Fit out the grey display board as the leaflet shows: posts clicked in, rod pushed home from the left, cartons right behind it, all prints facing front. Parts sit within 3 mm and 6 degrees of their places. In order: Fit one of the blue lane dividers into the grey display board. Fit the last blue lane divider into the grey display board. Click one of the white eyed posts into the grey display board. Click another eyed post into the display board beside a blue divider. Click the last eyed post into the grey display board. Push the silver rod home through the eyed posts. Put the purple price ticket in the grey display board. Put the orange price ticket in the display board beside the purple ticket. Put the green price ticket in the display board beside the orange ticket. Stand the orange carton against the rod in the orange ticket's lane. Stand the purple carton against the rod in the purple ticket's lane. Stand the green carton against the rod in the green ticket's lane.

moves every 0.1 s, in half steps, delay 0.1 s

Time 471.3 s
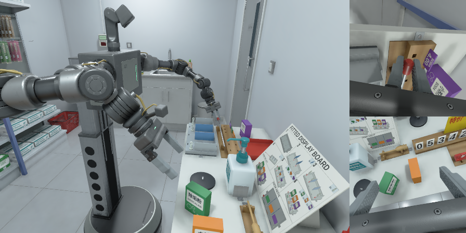C523 R509586363569572488483500401110e401538359 L589646584543586474588453489017e517558637

L478458557
L472478586
L469492606
L466502614
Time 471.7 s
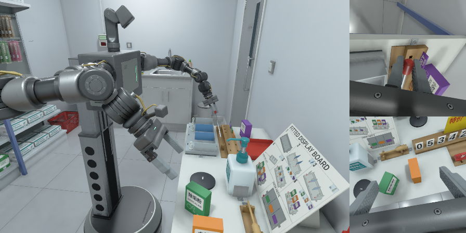C523 R509586363569572489483500401110e401539359 L585638594543587474588453489017e510552646

L466502616
L466500614e439492548
L466498614e441488542
L466498612500498500500e445490536
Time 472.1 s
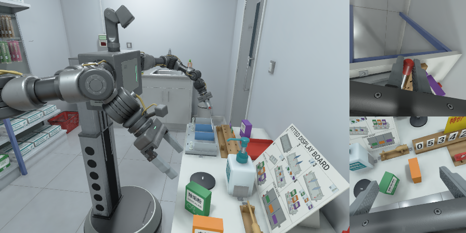C523 R509586363569572489484500401110e401539359 L578638621543586474588453489017e497551658

L466500616e446494532
L466500614
L466502614
L467502612
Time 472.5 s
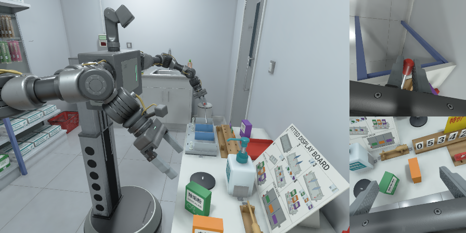C523 R509586363569572489483500401110e401538359 L572638641543586474588453490017e486549664

L466500614
L466498614
L466500612
L467502610
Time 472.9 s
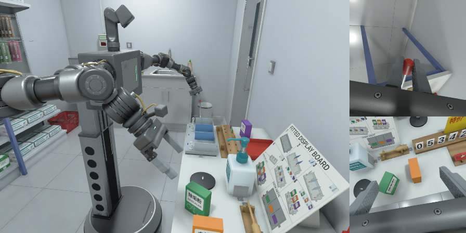C523 R509586363569572489483500401110e401538359 L564638668543586474588453490017e479550667

L469506602
L472522582
L476540557
L480548531
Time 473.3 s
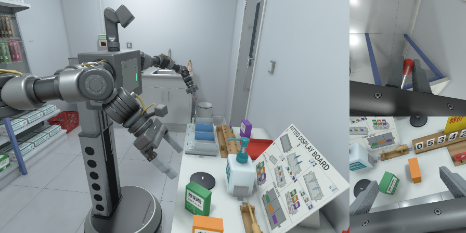C523 R509586363569572489483500401110e401538359 L557641687543586474588453490017e480552667

L487542513
L492524505
L498508500
hold
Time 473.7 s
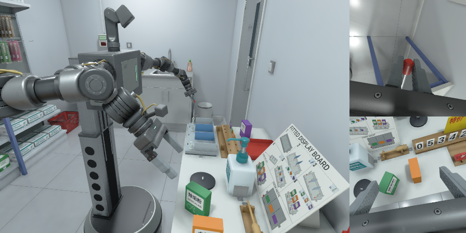C523 R509586363569572488483500401110e401538359 L555648690543587474588453490017e482557666

L500500498
hold
L499500492
L497498482
L495498478
